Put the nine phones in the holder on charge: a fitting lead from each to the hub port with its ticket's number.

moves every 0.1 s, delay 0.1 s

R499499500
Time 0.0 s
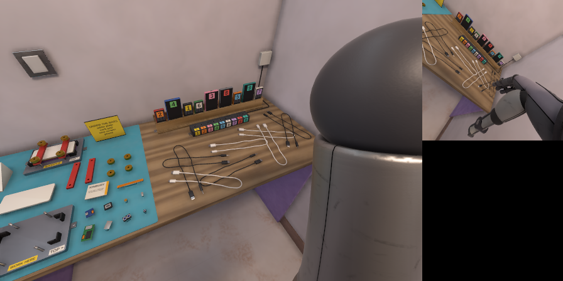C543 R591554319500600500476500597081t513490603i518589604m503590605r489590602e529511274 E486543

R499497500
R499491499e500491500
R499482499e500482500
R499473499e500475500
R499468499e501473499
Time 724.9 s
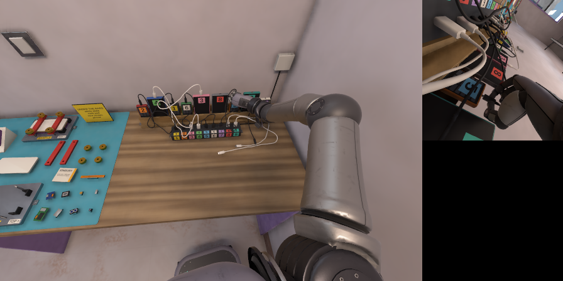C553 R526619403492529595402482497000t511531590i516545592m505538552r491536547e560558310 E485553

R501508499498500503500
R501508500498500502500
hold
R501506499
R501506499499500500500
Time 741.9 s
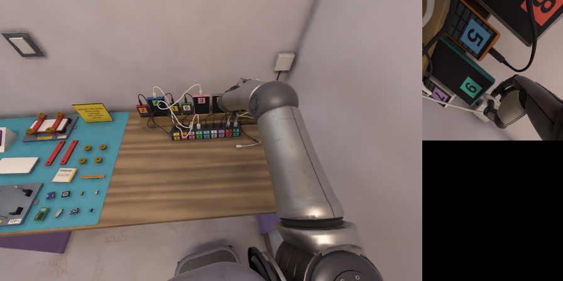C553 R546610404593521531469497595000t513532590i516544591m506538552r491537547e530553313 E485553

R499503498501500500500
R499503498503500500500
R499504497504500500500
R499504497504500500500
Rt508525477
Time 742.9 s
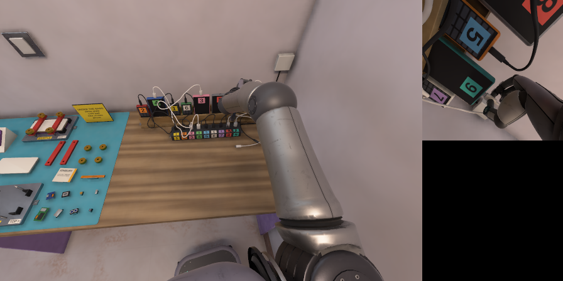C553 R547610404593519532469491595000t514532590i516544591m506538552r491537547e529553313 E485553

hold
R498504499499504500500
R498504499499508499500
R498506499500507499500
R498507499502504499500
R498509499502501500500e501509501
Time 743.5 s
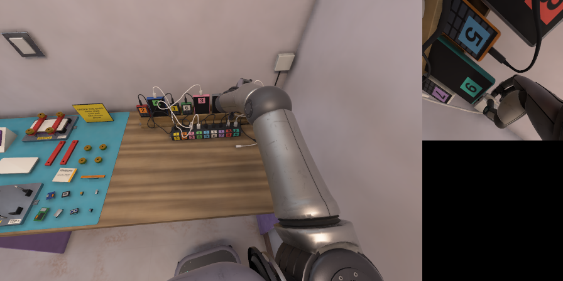C553 R547610404595518526476491597000t514532590i516544591m506538552r491537547e527556313 E485553

R499509498502500500500
hold
R498508499500500500500
hold
hold
hold
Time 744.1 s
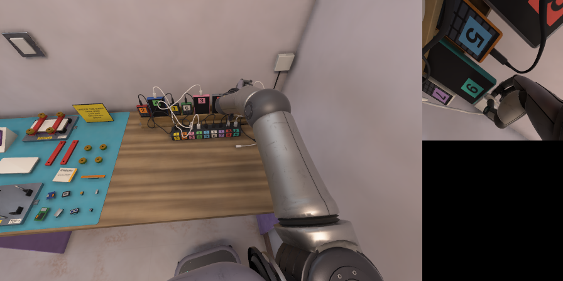C553 R547610404595517526476488596000t514533589i516544591m506538552r491537547e528558314 E485553

R497509499
R497509499500500500500
R497511499501500500500
R496512499502499500500
R496514499502499500500t506524479i507476476
R497512500502500500500
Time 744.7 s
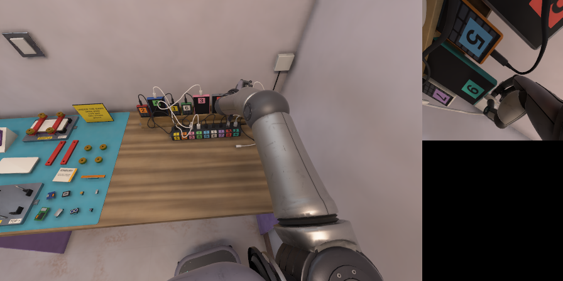C553 R547611404595517526476485596000t514533589i516544591m506538552r491537547e527559314 E485553

R498512499501500500500
hold
hold
hold
R498505499t508523481i506477478
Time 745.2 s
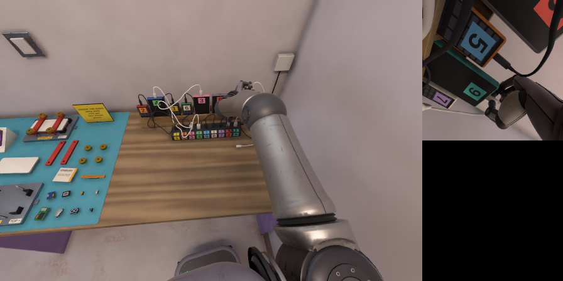C553 R547612404595516527476482595000t511533589i516544591m506538552r491537547e527560314 E485553

R498501499t507519486i505479483
R499499499t507516489i504482486
R499498499t505511494i503488492
Rt502504498i501495498
Rt499500500i500501500
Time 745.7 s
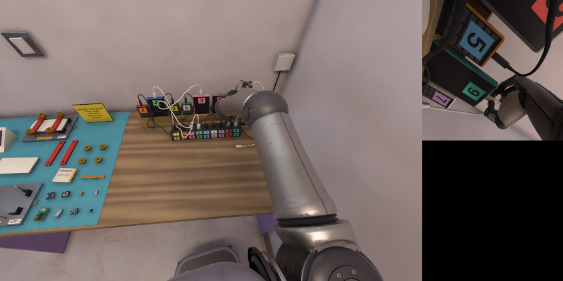C553 R547611403595517527476483596000t512532590i516544592m506538552r491537547e527558313 E485553

Rt499499499i500502499
Rt500498499i500502499
Rt500497499i499503499
Rt501490501i498511500m500499504r500499504
Rt502492502m500499505
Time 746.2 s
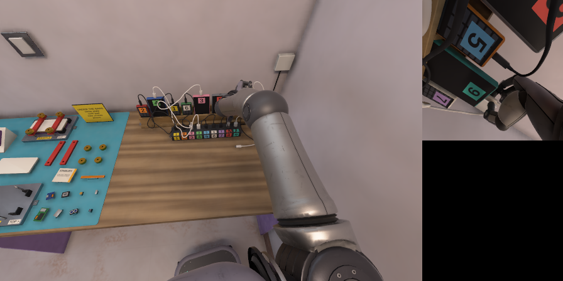C553 R547611403595516527476484596003t511528589i515549591m506538552r491537547e527558313 E485553

Rt502495501i499506500m500500505r500499504
Rt502499500m500500505r501499504
R498498498500500501500m500500505r501499504
R493495497500500504500t501500500m500499504r500499503
R487490495500500508500r500499502
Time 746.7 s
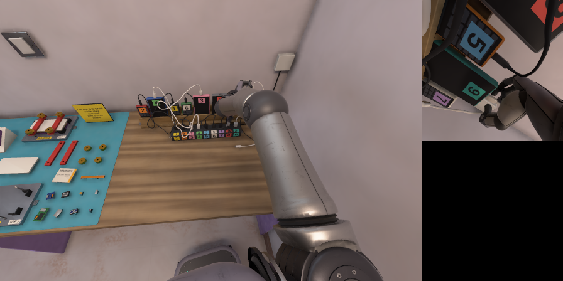C553 R546611403595517527476483596013t514522590i514557592m506537561r492535554e527558313 E485553

R484482494499500513500
R485475491499500516500t500501500
R490476481499500512500t500503499i500497499
R496481469498499508500t500502500i500498500e515460487
R499488458494492510500t501503499i501497499e529451480
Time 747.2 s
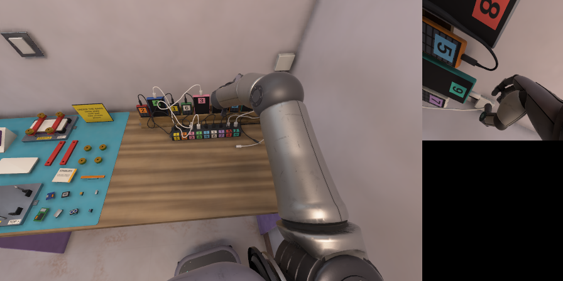C553 R541604398590534527479481596010t514523590i514555591m506536562r492534555e529547310 E485553

R499492451489485517500t500500501i500500501e547446472
R497500452482477525500t500502499i500497499m500500499
R495508456477473529500t500499501i500501501m499500500
R492518463472472528500i500501500
R490525468469473525500m500500501
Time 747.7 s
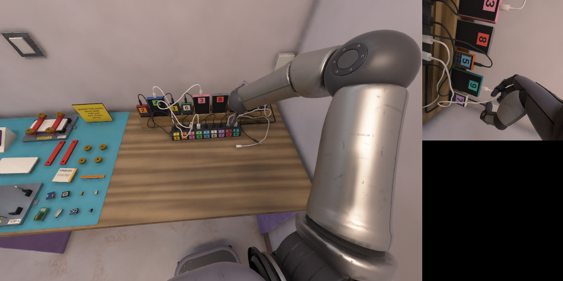C553 R538606379561570537453495588008t514524590i515554592m505536562r492534555e555525296 E485553

R489529472471480523500
R491529474474490522500e473486497
R495528476479504525500e440484504
R500524479483516529500
R503521482487524534500
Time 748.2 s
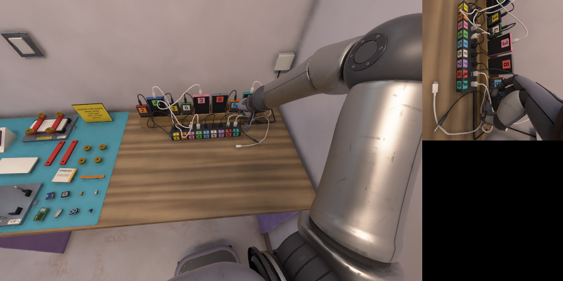C553 R535620366526596511444506582009t514524591i515555591m505536563r492534555e545520294 E485553

R507523481488527538500
R510527482490528541500
R510531484492527542500
R507537487495524538500
R505542491497519531500
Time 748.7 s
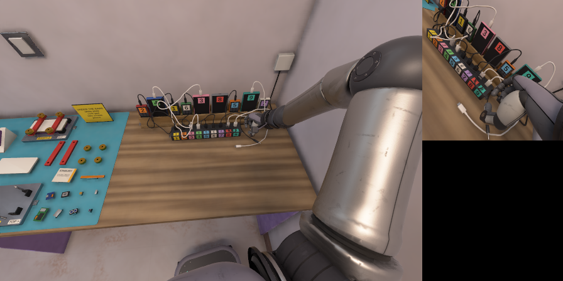C553 R536632359467594497481496598009t514524591i515555591m505536563r492534555e562531297 E485553

R503540495499512519500
R502534499
R500521500500502502500
hold
hold
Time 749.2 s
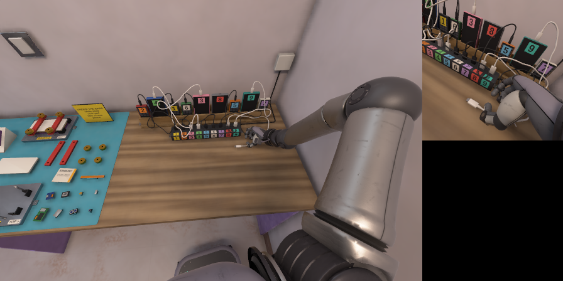C553 R537645358451587501492495600009t514524591i515555591m505536563r492534555e568544301 E485553

hold
R491506499
R484513498
R481518498
R484518498
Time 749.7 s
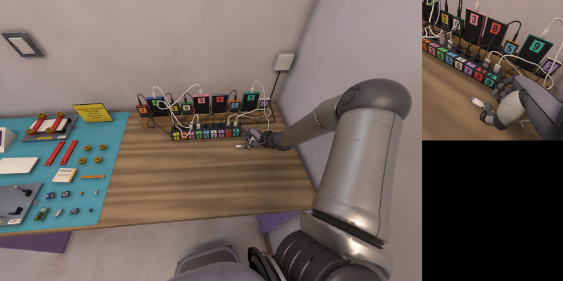C553 R533649358452587501492495600009t514524591i515555591m505536563r492534555e565546304 E485553

R490515499
R496511499
R499507499
R500505499
hold
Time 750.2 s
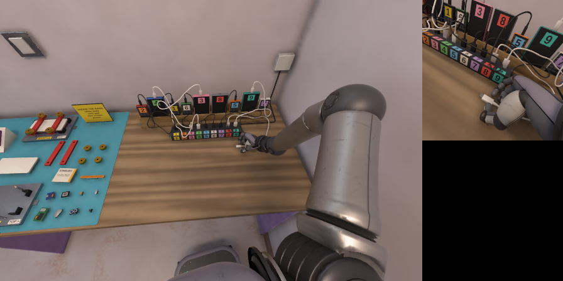C553 R531654358451587501492495600009t515524591i515555591m505536563r492534555e563550306 E485553

R499501499
hold
Rt500504500i500496500
Rt500505500i500495500
hold
Ri500495500
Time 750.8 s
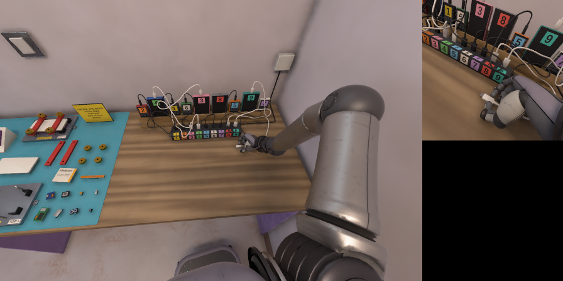C553 R531654358451587501492495600004t515527590i515551592m505536563r492534555e563551306 E485553

Ri500495500
Ri500499500
Rt500506496i501493495m500500499r500500499
Rt502515491i504485489m500500497r500500498
Rt502518488i504482486r500500497
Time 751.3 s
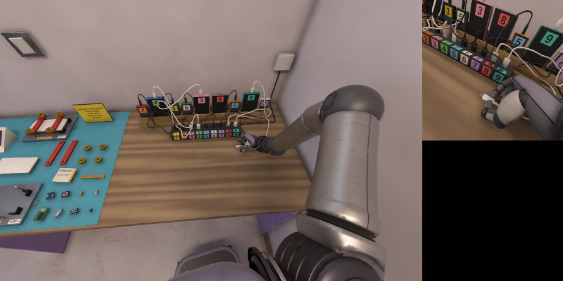C553 R531654358452587501492495600001t515529589i515548591m505536561r492534554e563551306 E485553

R499495500t501514492i503485491m500500497
R499490499t500509495i502489494m500500497r500500498
R499483499t500508496i502490495r500500498
R500479499i501491494m500500497r500500498
R499484499t501509495i499491494r500500498
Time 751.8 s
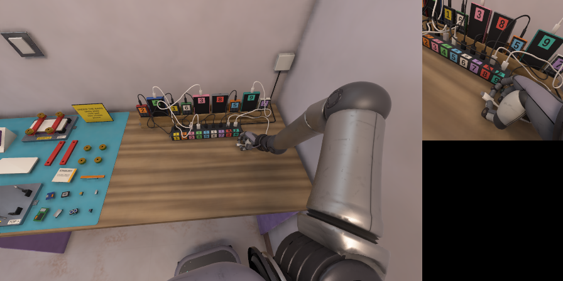C553 R531650358452587501492495600001t515529590i518547592m505536557r492534551e564547305 E485553

R499491499
R499497499m500500498r500501498
hold
hold
Rt501509495m500501499r500501499
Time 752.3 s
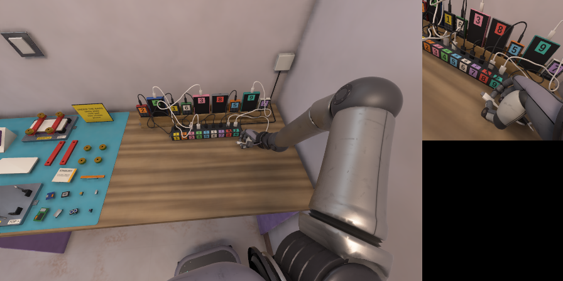C553 R531648358452587501492495600001t515529590i515548591m505536554r492535548e564545304 E485553

hold
hold
R499500500
hold
hold
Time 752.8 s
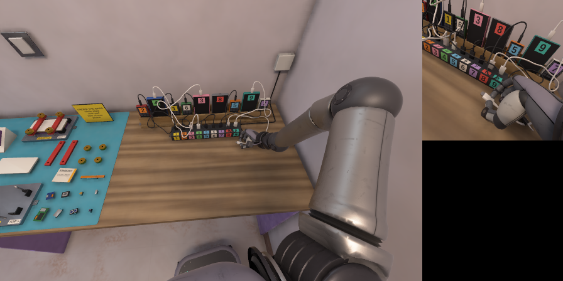C553 R531648358451587501492495600001t515529590i515548591m505537553r492536547e564545304 E485553

hold
hold
hold
hold
R501486482501499499500
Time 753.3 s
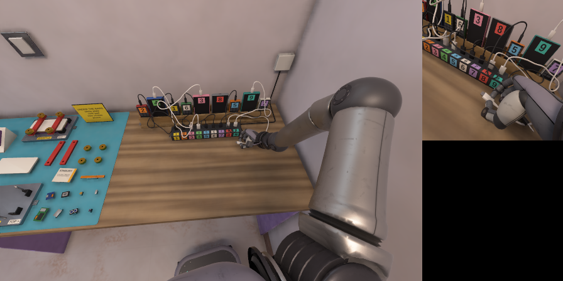C553 R531648358451587501492495600001t515529590i515548591m505537553r492536547e564545304 E485553

R502472467502497499500
R502464467504494497500
R500464478506491496500t501512494i502489493m500501499r500501499
R497467491509487494500t502514492i503487491
R495469499511485492500t502516490i503485489
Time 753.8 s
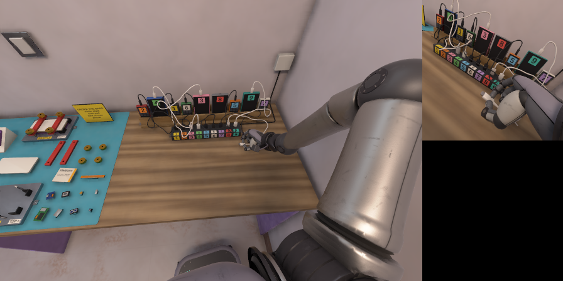C553 R531635348456590503482488598002t515529590i517548591m505538553r492536547e566532296 E485553

R494471503512483491500t502512493i502488492
R493472505512483491500t501509495i501492495
R492474505513483492500i502492495
R492476506514484492500
R492477508515484492500
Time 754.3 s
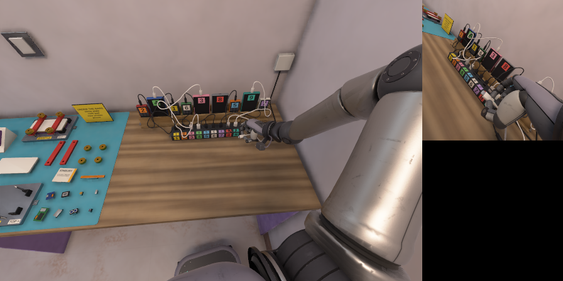C553 R529623350466593510456474586002t516529590i517547591m505538552r492537547e564525292 E485553

R492478509516485492500
R492479511516485492500
R491480512517486493500
R491480514517486493500
R490481515517486493500
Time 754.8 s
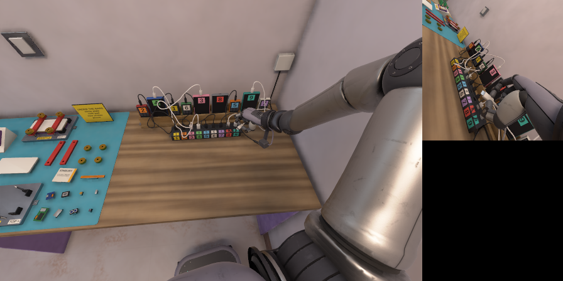C553 R526614356473592527435462566002t516529590i517547591m505538552r492537547e561522290 E485553

R490483516516486493500
R490484516516486493500
R490485515517487492500
R490486515518487492500
R491487515518490491500
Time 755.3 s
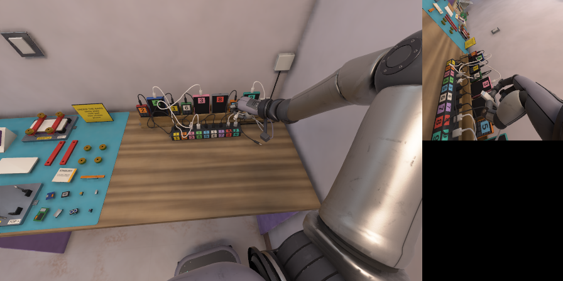C553 R522608363476587543420457542002t516529590i517547591m505538552r492537547e559521291 E485553

R491488515519492491500
R491488515520493490500
R491488514520493490500
R491489515520494490500
R490490516520494490500
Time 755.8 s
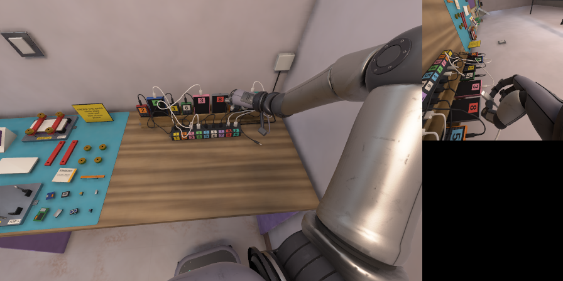C553 R519602372481573566409461517002t516529590i517547591m505538552r492537547e557522293 E485553

R490491517520494490500
R490492517520493490500
R490493518520493490500t502509495i500491495
R491495520520494490500
R490497523520495490500
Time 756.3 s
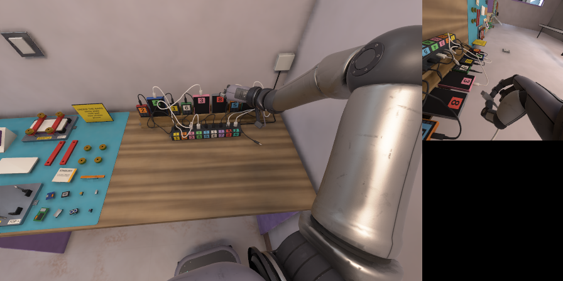C553 R515598380484552584404474498002t517529590i516547591m505538552r492537547e553525297 E485553

R488500527519495489500
R487505532519496488500
R487510536519497488500
R489514533517498489500t500513494i502489494
R492515528514499491500t501515492i503486492
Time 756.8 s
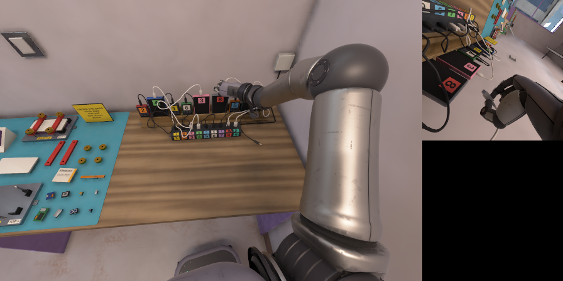C553 R510600395485529595401493487001t517529589i516547591m505538552r492537547e546535305 E485553

R495515520509499494500t501517490i503484490
R497514513t501513493i502487492
R498510506t500511495i502489494
hold
hold
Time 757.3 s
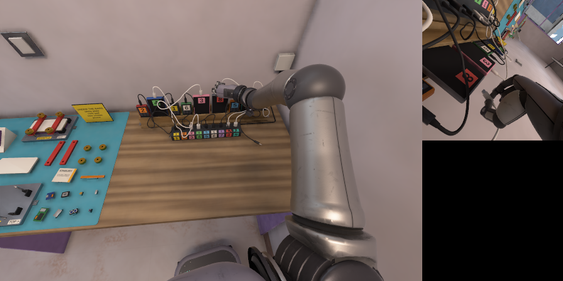C553 R509606401486523596401499486001t517529590i516547592m505538552r492537547e543543309 E485553

hold
hold
hold
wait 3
R499500499503499497500
R499502499506497495500
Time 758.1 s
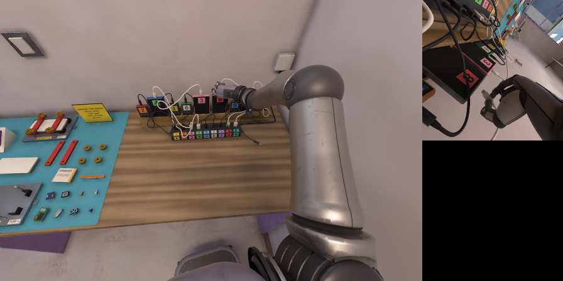C553 R509606401486522597401500485001t517529590i516547592m505538552r492537547e543543309 E485553

R499503499508496494500
R499503498508496494500
R499503498507496495500
R499502498505497496500
R499501499503498497500
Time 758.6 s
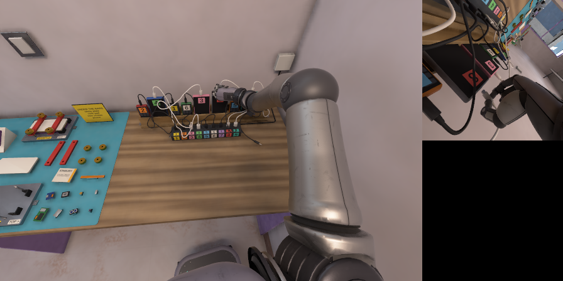C553 R509607401482513597402510480001t517529590i516547592m505538552r492537547e542545310 E485553

hold
hold
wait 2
R500500499
R500501499
R500502498
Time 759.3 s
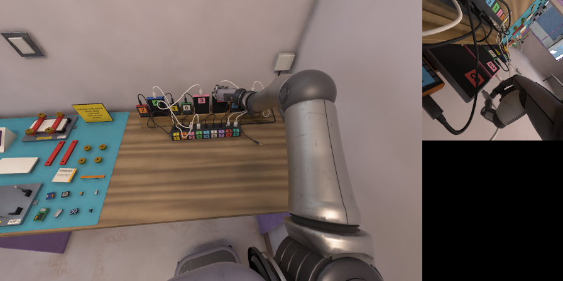C553 R509608401481512597403512480001t517529590i516547592m505538552r492537547e542546310 E485553

R499502498
R499503498
R499503499
R499503499t500513493i503486491
Rt501516491i503484489
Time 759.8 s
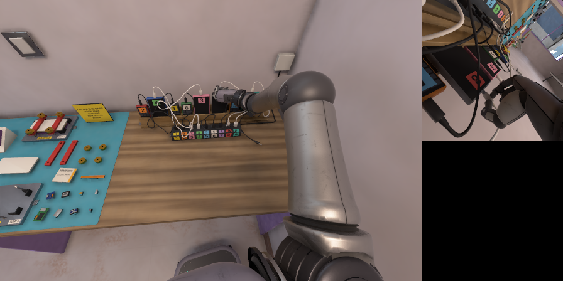C553 R508609401481512597403511480001t516529590i516547592m505538552r492537547e542546311 E485553

Rt501518489i504482487
Rt502520486i505480484
Rt503522485i505479482
Rt503523484i506478481
R500502500499498502500
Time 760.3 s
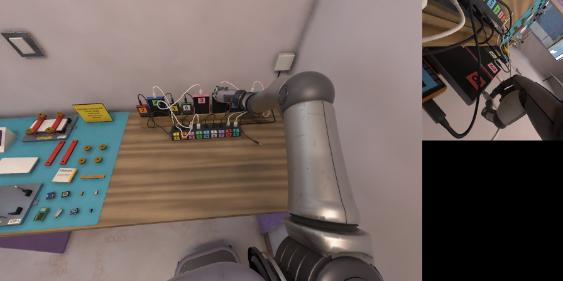C553 R508609401481512597403511480001t516530590i515548592m505538552r492537547e542547311 E485553

R500504500498496504500
R500505500497496506500
R500507500496497506500
R500508500495499506500
R500508500495500505500
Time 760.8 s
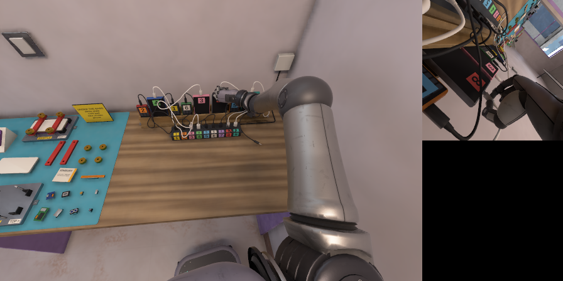C553 R509609402476514596403503475000t514530590i515548592m505538552r492537547e543550312 E485553

R500508500
R500507500498500502500
hold
hold
hold
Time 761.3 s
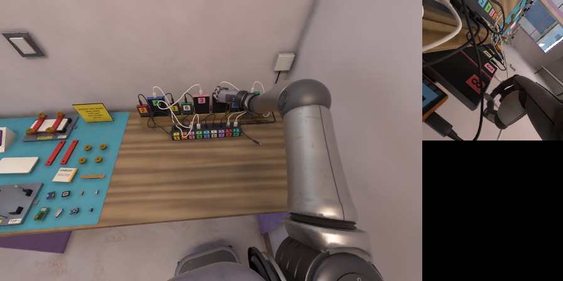C553 R509610402475515596403498475000t513530590i515548592m505538552r492537547e544551312 E485553

R500508500498500502500
R501510500497500504500
R501512500496500505500
R501513500496500504500
R501513500
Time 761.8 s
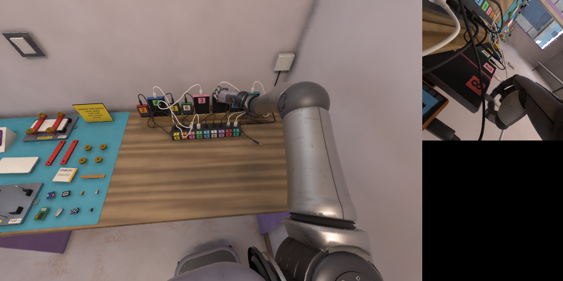C553 R509611402474516595403493475000t511531589i515548592m505538552r492537547e544553313 E485553

hold
Rt509521485i506477480
hold
hold
R500505500t510518488i505480484
R499502500t509515491i504483487
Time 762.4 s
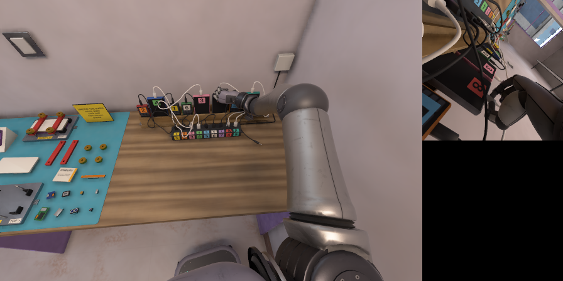C553 R509611402474517595404491475000t510531589i515548592m505538552r492537547e544554313 E485553

R498500500t509513493i504485489
R498499500t507510495i503488492
Rt502504499i501496498
Rt498500500i500501500
Rt498499500i500502500
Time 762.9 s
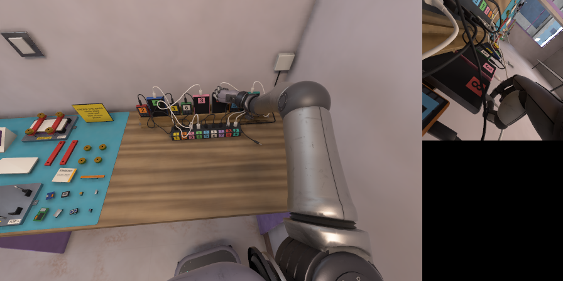C553 R508611402474518595404491475001t512529590i515548593m505538552r492537547e544552312 E485553

Rt499497499i500503499
Rt500496500i500504500
Rt502494501i499506500m500499504r500499504
Ri499504500m500500505
R500499497t503498500m500500505r500499504
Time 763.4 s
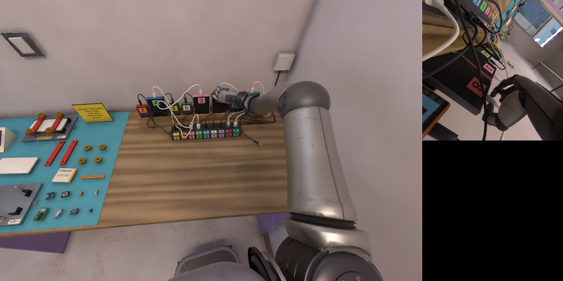C553 R508611402474518595404491475010t512524590i515554592m505538555r492536549e544553312 E485553

R501497493t502501500i500500499m500500505r500499504
R503494487499500500500m500499504r500499504
R505490479496500500500m500499504r500499504e511476491
R506486471493500499500e513468488
R507486465t500502499i500497499m500500501r500500501
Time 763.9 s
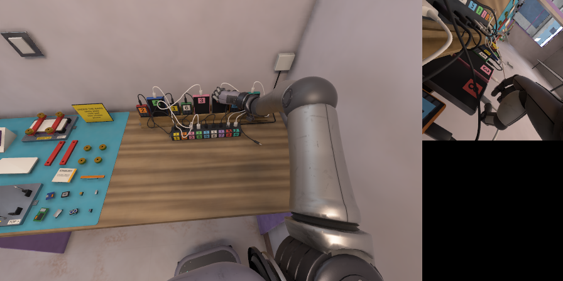C553 R510609397474521594403491476010t514524590i514555591m505537562r492534555e547545309 E485553

R508488461495501501500t500501500i500499500
R512493458489506509500t500503499i500497499
R518498457481513518500t500499500i500500501
R523504463473519524500t500500501
R525509472469523527500t500499501
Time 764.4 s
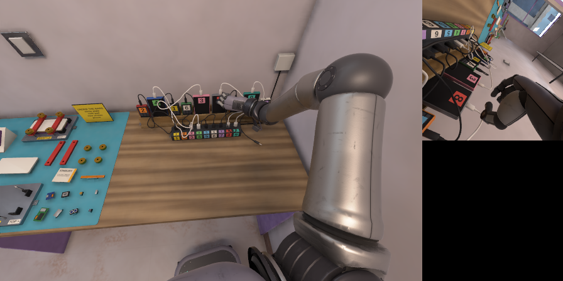C553 R516607380480535591404475488007t514525590i515553592m506537562r492534555e557533301 E485553

R526513481467525527500
R526515487466527526500
R527516490467528525500
R527516492468530524500
R528516492469532523500
